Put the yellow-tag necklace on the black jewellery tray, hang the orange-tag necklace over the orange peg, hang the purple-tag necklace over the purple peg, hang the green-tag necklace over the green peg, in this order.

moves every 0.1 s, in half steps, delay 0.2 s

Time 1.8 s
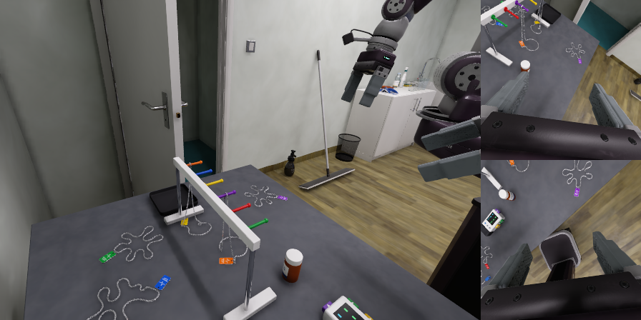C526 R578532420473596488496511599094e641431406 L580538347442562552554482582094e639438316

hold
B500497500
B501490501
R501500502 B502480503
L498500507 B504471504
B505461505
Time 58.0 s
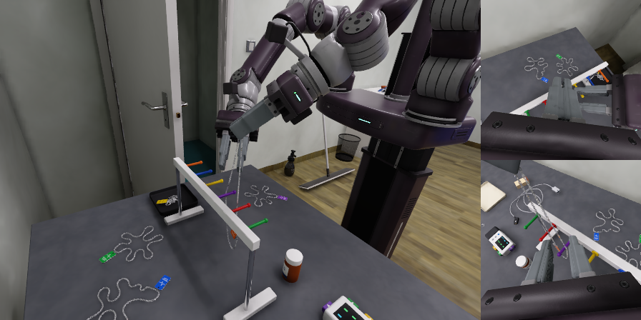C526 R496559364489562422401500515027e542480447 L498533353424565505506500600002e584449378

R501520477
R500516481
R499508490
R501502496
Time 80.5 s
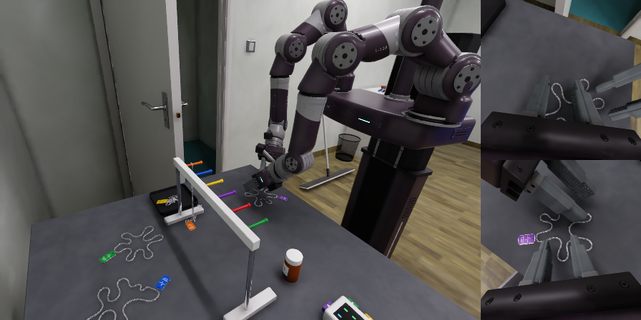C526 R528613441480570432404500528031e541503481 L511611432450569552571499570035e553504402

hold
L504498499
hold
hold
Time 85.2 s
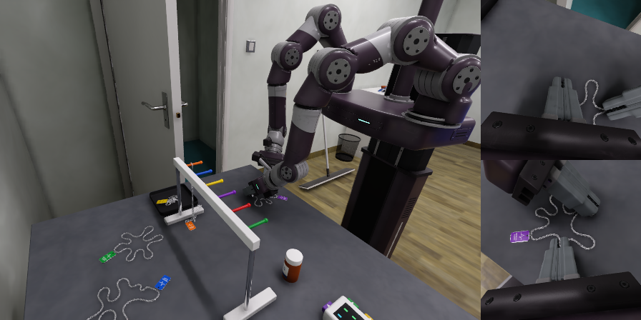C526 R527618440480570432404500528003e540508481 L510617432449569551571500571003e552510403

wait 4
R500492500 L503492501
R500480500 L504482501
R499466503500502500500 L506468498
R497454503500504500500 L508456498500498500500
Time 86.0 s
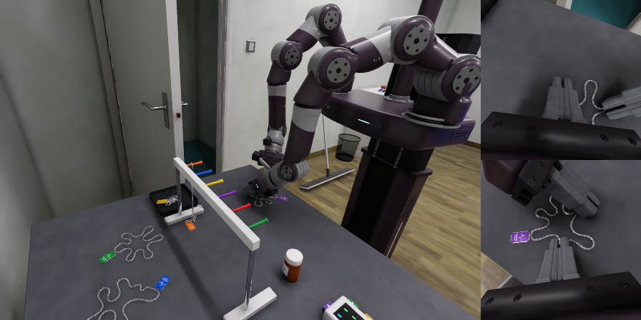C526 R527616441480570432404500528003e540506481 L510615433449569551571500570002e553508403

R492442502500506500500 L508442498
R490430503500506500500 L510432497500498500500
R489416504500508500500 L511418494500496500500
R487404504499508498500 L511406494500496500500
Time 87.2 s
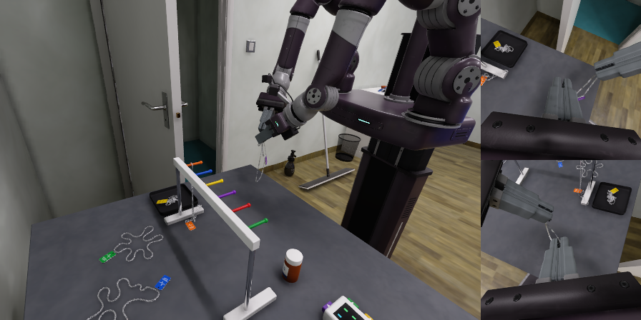C526 R519559444468571437411500545003e563454487 L518560429445569546564500577002e575457403

R481434466498500501500 L505426463500488500500
R480444452 L502442453500486500500
R482462438498494501500 L501458439500484500500
R482476426496490501500 L497470425500480500500
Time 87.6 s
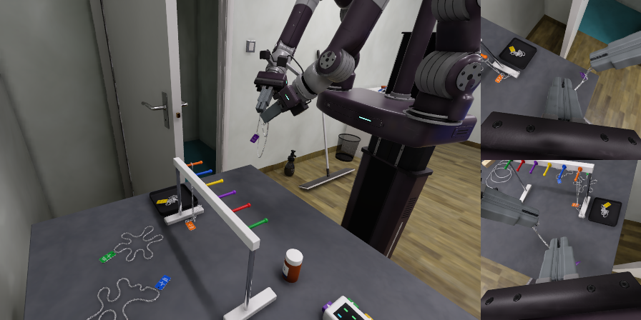C526 R515544437468571437411500546003e568445486 L519545421441569542558500582002e586445401

R482490411496488501500 L495486413500476500500
R481502401494486502500 L491496402500474500500
R481508397494484502500 L491504396501472502500
R481508395495484504500 L491510394499472503500
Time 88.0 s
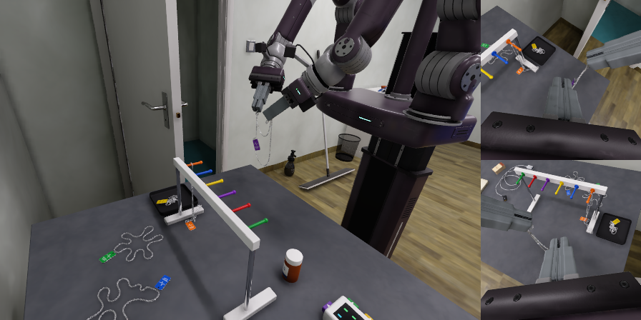C526 R511542418473569433408501538003e562447478 L518541403435569532543499590002e590443395

R484510398495486504500 L493512393498472501500
R484508404494486502500 L494510397498474501500
R485506414494486502500 L496508409498476501500
R487506427496488501500 L496508422498478501500
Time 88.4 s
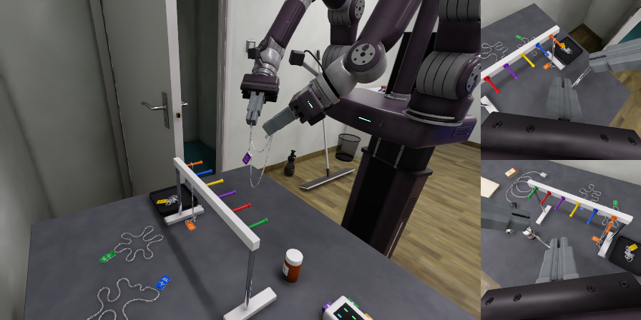C526 R506545396480567429404501527003e554454466 L516543381429568519525499597002e589446387

R490504442496492501500 L496506436498482501500
R492502454496494501500 L499504450500486500497
R494502468496494501500 L499502465500488500500
R496500480 L499500477498492501500
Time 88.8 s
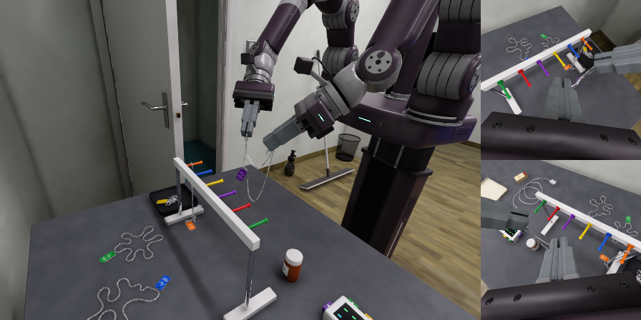C526 R504546381485566426402501520003e550460458 L515545366427568510513499599002e588448381

R499500492 L501498489498496501505
hold
L501498502500500500505
hold
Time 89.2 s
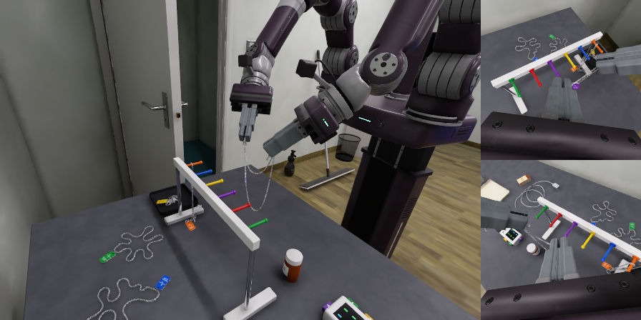C526 R503546378486565425402501519003e549462456 L514545363427568507509500600002e588449380

hold
hold
hold
L503498503
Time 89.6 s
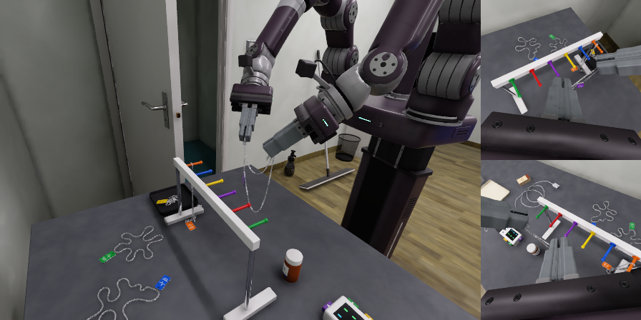C526 R503546378486565425402501519003e549462456 L514545363427568507509500600002e588449380

R502496506 L504498505
hold
hold
hold
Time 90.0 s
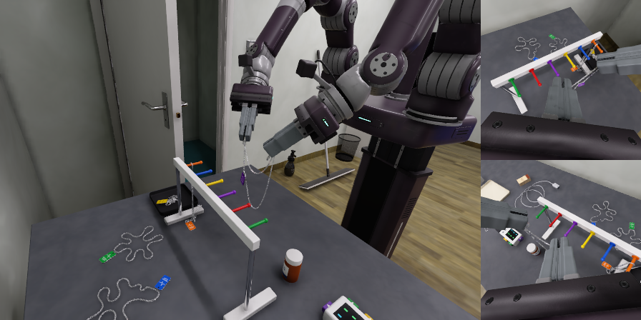C526 R503546379486565425402501519003e549461456 L515545363427568507509500600002e588449380

hold
hold
hold
L501496504
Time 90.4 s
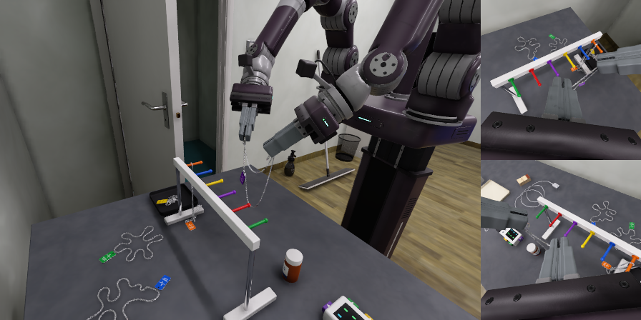C526 R503546379486565425402501519003e549461456 L515545363427568507509500600002e588449380

hold
hold
hold
hold
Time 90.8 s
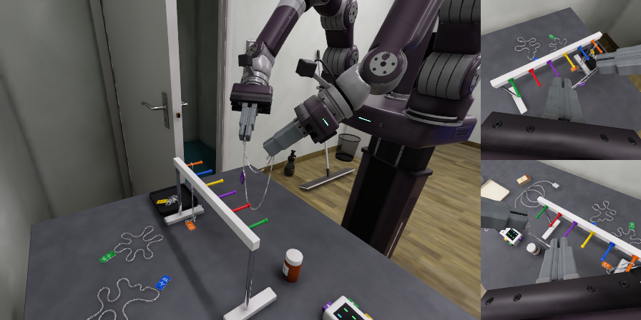C526 R503546379486565425402501519003e549461456 L514545363427568507509500600002e588448380

hold
hold
hold
hold
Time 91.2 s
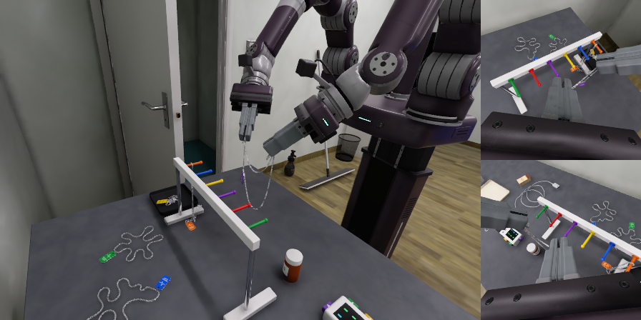C526 R503546379486565425402501519003e549461456 L514545363427568507509500600002e588448380

hold
hold
hold
hold
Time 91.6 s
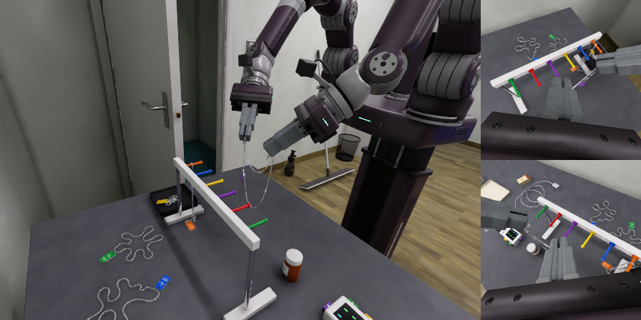C526 R503546379486565425402501519003e549461456 L514545363427568507509500600002e588448380

hold
hold
hold
hold
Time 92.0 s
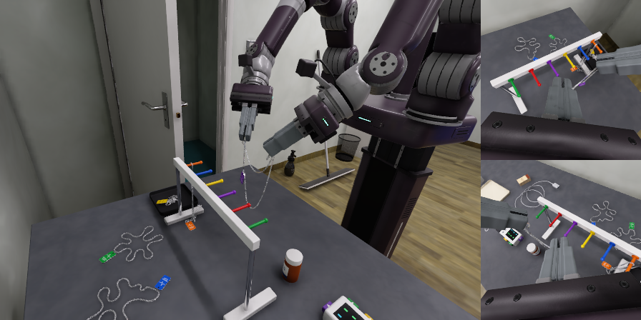C526 R503546379486565425402501519003e549461456 L514545363427568507509500600002e588448380

hold
hold
hold
hold
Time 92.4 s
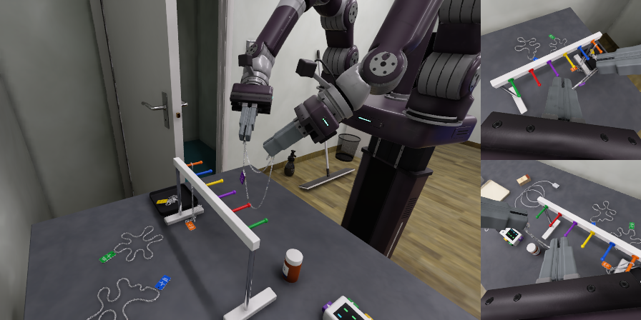C526 R503546379486565425402501519003e549461456 L514545363427568507509500600002e588448380

hold
hold
hold
hold
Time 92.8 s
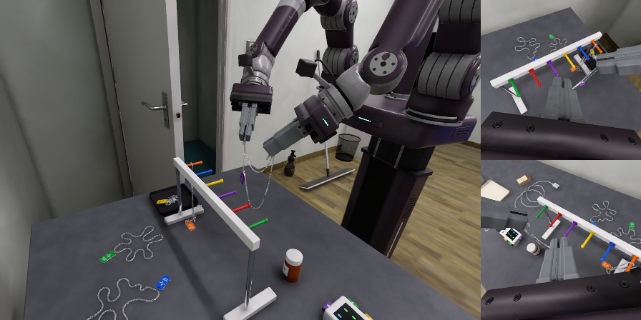C526 R503546379486565425402501519003e549461456 L514545363427568507509500600002e588448380

hold
hold
hold
hold
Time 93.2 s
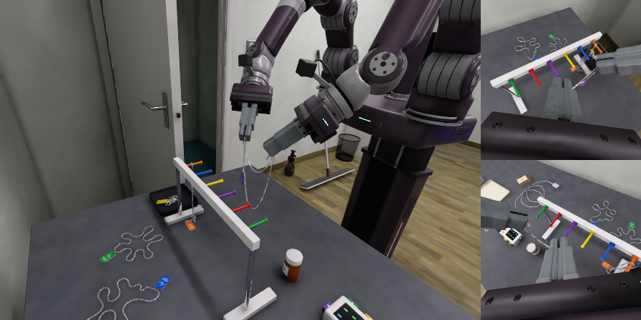C526 R503546379486565425402501519003e549461456 L514545363427568507509500600002e588448380

hold
hold
hold
hold
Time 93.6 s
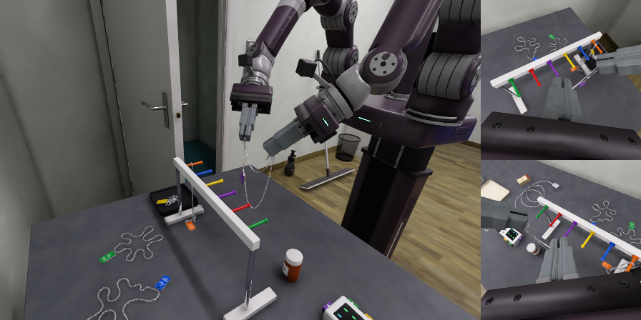C526 R503546379486565425402501519003e549461456 L514545363427568507509500600002e588448380

hold
hold
R497498499 L497498499
R492498494 L490498495
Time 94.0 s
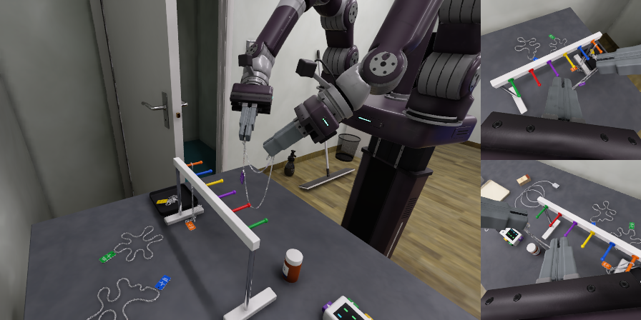C526 R503546379486565425402501519003e549461456 L514545363427568507509500600002e588448380

R484498488 L482500489498498501500
R475498483499500503500 L475498483499498503500
R470496478497502503500 L470498480
R465496476 L467500477501498502500
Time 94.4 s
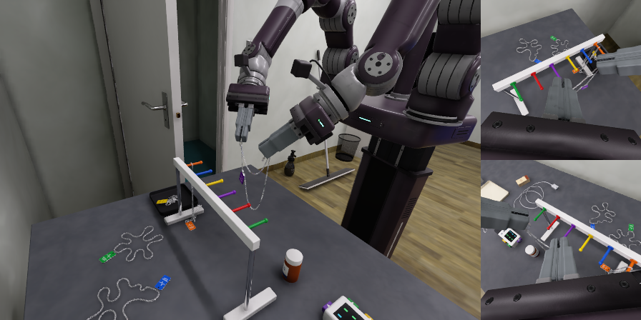C526 R499546376486565425402500518003e547463454 L510545360427568506508500600002e586450379

R464498474496502501500 L463504476499496503500
R465502476496504501500 L462510479499498503500
R471506482 L464518486499500503500
R480508490 L467526494499500503500
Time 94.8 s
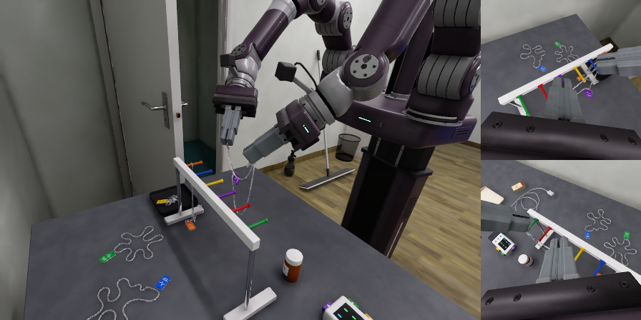C526 R492547370484563424402500520003e542469451 L502547355426567505507500600002e581454376

R494512500 L473534500499500503500
R504518511 L480540509499502503500
R515524520 L486542515501504502500
R523528526 L489544518
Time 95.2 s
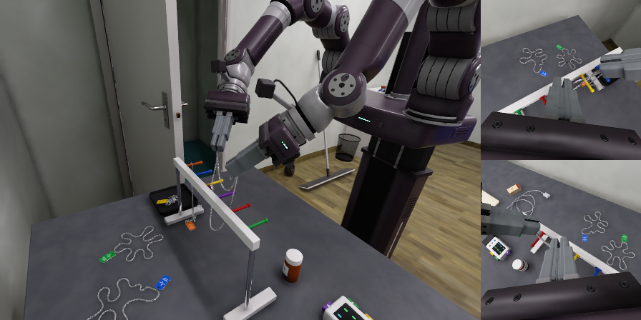C526 R489550369484563424402500521003e541472450 L495555354425566506508500600002e574462373

R526528527502500499500 L493538517498502501500
R524524528 L494530514498504501500
R523520526502500499500 L497522511
R520518523 L499514509
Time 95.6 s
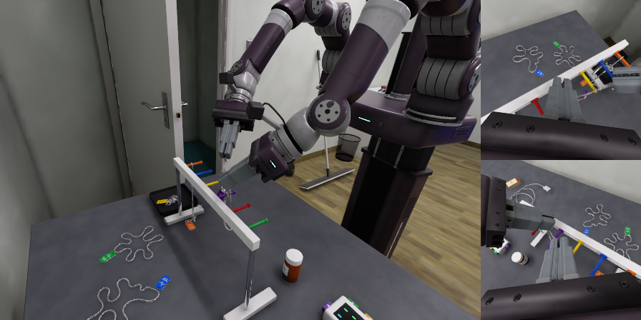C526 R494556374483563424402500521003e542473452 L493564357425566508511500599002e570469373

R516512516
R510508511 L501500504
R506502506502498499500
hold
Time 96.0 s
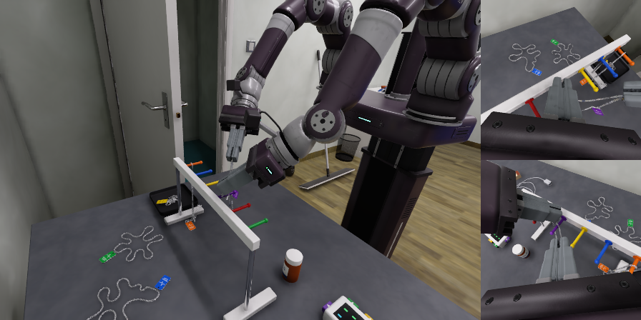C526 R497560377484564425402500521003e543473453 L492566358425566508511501599002e569471373

R503498501500500500500
L503498501
hold
hold
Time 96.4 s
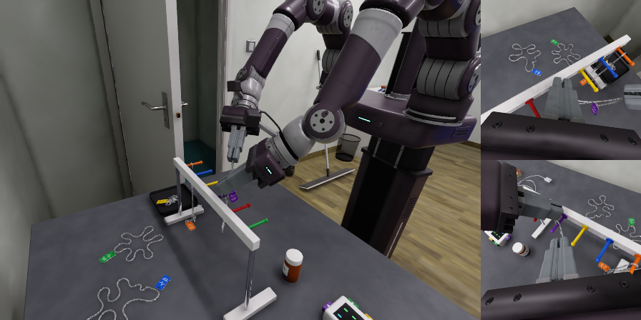C526 R497560377484565425402500521003e543473453 L492566358425566508511500599002e569471373

hold
hold
hold
hold
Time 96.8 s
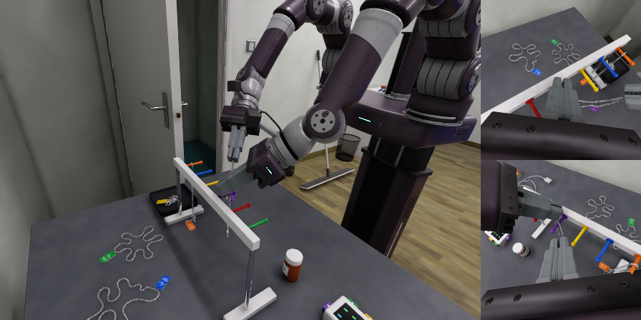C526 R497560377484565425402500521003e543473453 L492566358425566508511500599002e569471373

hold
hold
hold
hold
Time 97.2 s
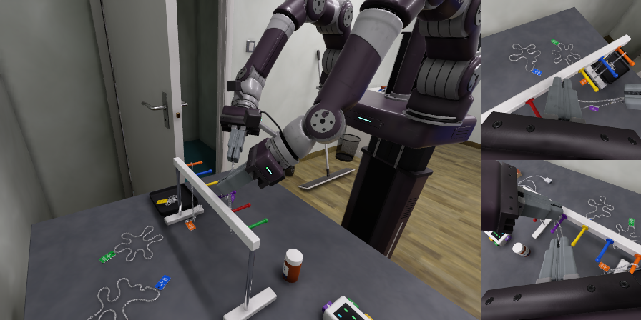C526 R497560377484565425402500521003e543473453 L492566358425566508511500599002e569471373

hold
hold
hold
hold
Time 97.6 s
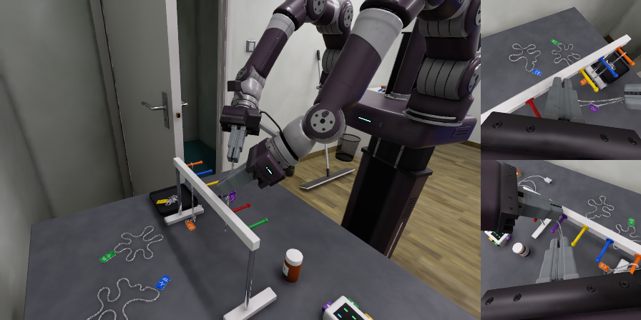C526 R497560377484565425402500521003e543473453 L492566358425566508511500599002e569471373

hold
hold
hold
hold
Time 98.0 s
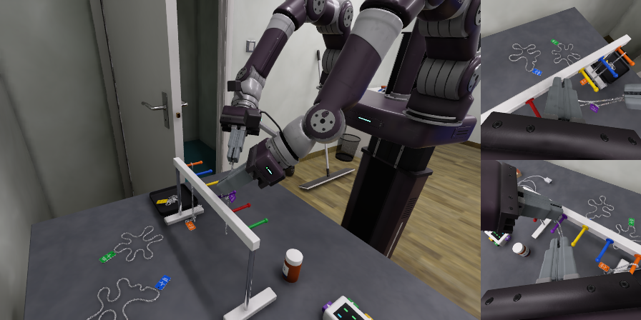C526 R497560377484565425402500521003e543473453 L492566358425566508511500599002e569471373

hold
hold
hold
hold
